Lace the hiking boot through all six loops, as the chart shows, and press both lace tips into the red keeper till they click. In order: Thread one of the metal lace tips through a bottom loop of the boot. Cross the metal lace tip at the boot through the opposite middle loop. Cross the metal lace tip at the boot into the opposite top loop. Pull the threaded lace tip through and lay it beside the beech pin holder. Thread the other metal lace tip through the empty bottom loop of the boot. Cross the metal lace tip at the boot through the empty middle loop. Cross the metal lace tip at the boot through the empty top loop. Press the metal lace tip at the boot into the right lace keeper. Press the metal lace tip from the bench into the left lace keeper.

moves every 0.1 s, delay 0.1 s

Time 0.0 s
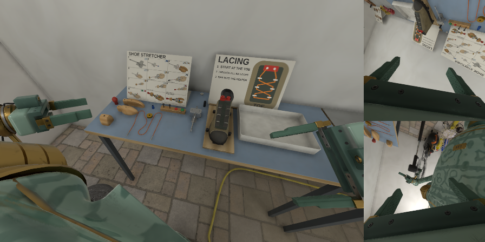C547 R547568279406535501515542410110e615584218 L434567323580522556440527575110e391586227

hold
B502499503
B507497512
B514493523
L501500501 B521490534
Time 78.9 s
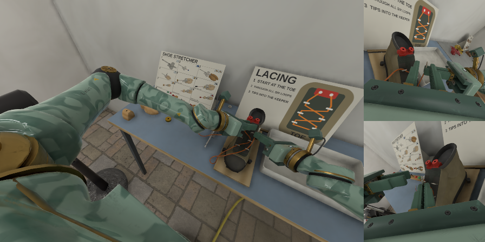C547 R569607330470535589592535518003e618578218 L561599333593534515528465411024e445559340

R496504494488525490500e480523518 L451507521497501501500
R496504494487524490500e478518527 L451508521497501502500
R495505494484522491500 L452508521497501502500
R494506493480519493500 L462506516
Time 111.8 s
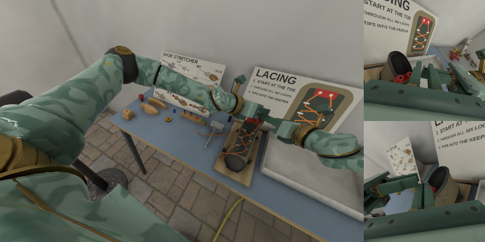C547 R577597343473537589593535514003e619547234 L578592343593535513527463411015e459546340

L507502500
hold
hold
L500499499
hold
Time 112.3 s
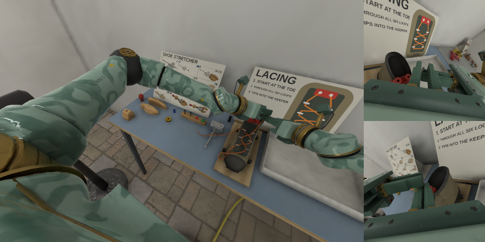C547 R577597343473537589593535514003e619547234 L580593343593535513527463411015e461547340

L500500499500500500485
hold
hold
hold
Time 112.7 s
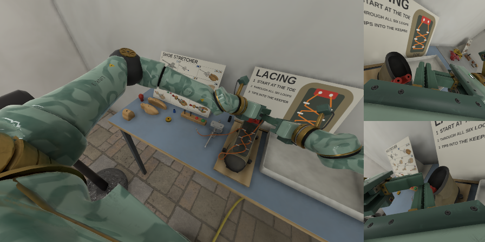C547 R577597343473537589593535514003e619547234 L581593344593535513527463411003e462547340

L500499499
hold
hold
R499499500501500500510
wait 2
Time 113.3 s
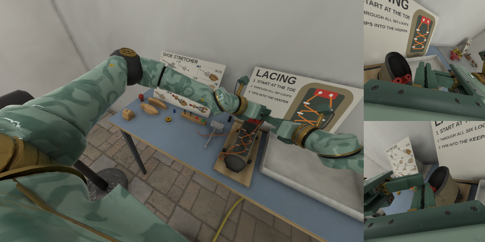C547 R577597343473537589593535514013e619547234 L581593343593535513526463411003e462547340

R500500500
R500501500
R499502499
R498503499
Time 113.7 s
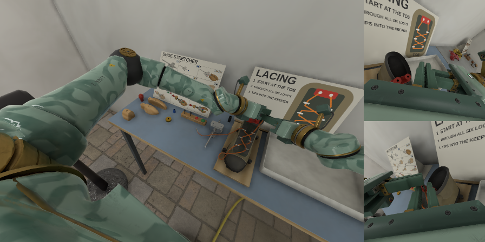C547 R577598343473537589593535514013e619548234 L581593343593535513526462411003e462547340

R498503499
R499502500
hold
hold
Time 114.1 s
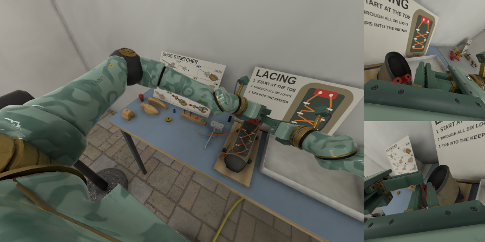C547 R577599343473536589593535514013e619549234 L581593343593535513527463411003e462547340

R499499499500500500487
hold
hold
hold
L500499500500500500517
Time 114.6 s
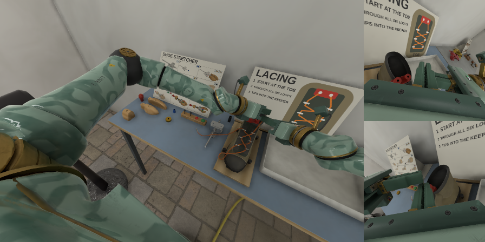C547 R577599343473537589593535514003e619549234 L581593343593535513526463411003e462547340

hold
hold
hold
L496498499
L485491498
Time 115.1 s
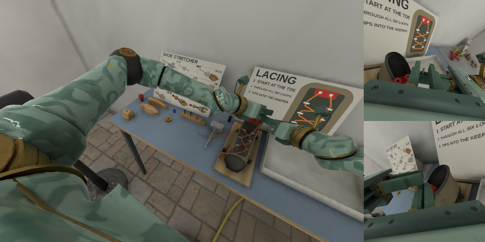C547 R576599343473537589593535514003e619549234 L581593344593535513527462411020e462546340

R502499499501503501500 L476486499500498502500
R506498496503511505500 L473489503501491507500e491462499
R510496492506519508500e504519489 L474495506502484512500e504451494
R514495490507523509500e502513493 L475499508502481514500e511450490
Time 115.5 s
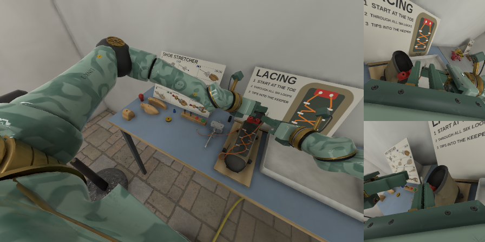C547 R578599343478535591592538508003e620551233 L572589344590539518533464413020e456538340

R514494490507524509500e500526492 L474499509502480515500e512460490
R513495490507524509500e497533493 L473499510502479516500e510472491
R514496490507524509500e494531497 L472505510499481515497e506484494
R513494491508523508500e491528501 L470520511489484512500e493503502
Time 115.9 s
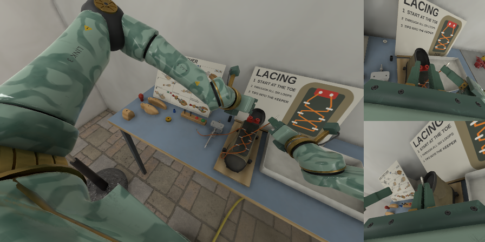C547 R583597339506526596584550481003e620561230 L561589348571555543563477425020e459522336

R514494491508523508500e489534501 L466534514481486508500e484515507
R516491492507522508500e487537498 L465540516478486507500e480521508
R517490491505519507500e487533497 L466539516479486507500e483520506
R518487492504513504500e492519496 L466539515480485507500e487517505
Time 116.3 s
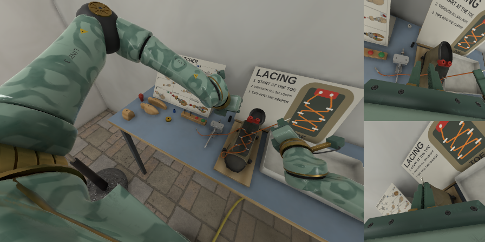C547 R589595335534519592568563462003e616574229 L548601354553574542580473446017e454526338

R516487494503507501500e497510495 L466539514481484508500e489520504
R515487497501503500500e501505493 L467539514481484509500
R513487498e503499494 L468538514482484509500
R513486498e506493494 L472536512483483510500
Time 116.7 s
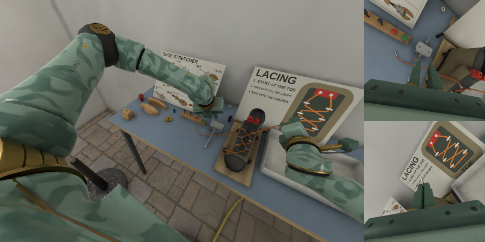C547 R596590333545518587560567455003e614580227 L533618360535589528592472474017e449534340

R513486497e507490495 L478533509484482511500
R513487497e507490495 L485531506485481512500
R513487497e506491494 L490528504487482512500
R512486498e506490495 L493526502489484511500
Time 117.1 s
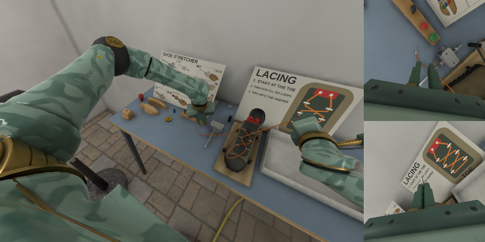C547 R602584332545518587560567455003e617576224 L524632365514598512599485505017e455541341

R512487497e506490495 L495524501491487509500
R512487497e506491494 L496523501495492506500
R513487497e505490494 L497520501
R512486498e505490495 L498511501
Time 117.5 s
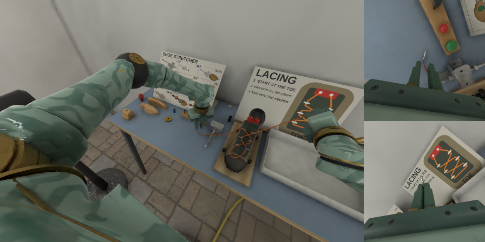C547 R607579331545518587560567455003e619572222 L521643365500600500597500525017e465550339

R512487497e505491495 L499503500
R512487497e505491495
R511488498e504492495
R506493498e502495498
